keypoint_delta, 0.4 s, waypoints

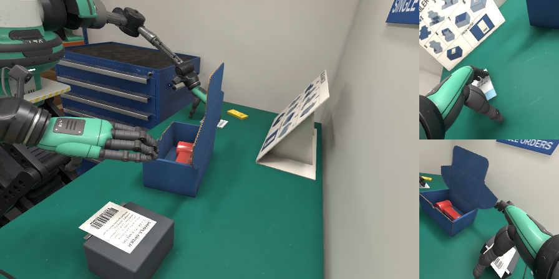R -158 278 394, 25 89 37, 95 -31 11, 96, tips 15 -35 107, 21 128 108, 4 129 109, -12 129 105, -30 124 84. L 12 426 961, 2 100 -3, -91 4 41, 96, tips 15 14 122, 21 -106 124, 4 -108 125, -12 -107 121, -28 -102 103. Base. Camera 1244, 4 48 88, 100 -9 0

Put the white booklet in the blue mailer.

R504501501497501498497502500t500499499i499500500m500500499l499500499 L502502499497499500496502500t500499500i500499500m500500500r500500500l500497498 B500500500
